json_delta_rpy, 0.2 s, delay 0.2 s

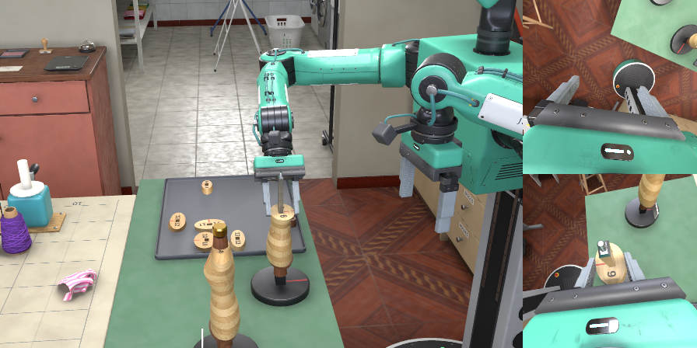R 552 38 1035, 10 63 -77, 99 -15 1, 52. L 431 417 1227, 0 0 -100, 0 -100 0, 110. Base. Camera 906 1199 1714, -23 -87 -44, -97 26 -1

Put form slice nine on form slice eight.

{"right": {"position": {"x": -0.1, "y": 0.0, "z": -0.3}, "grip": 0.60}}
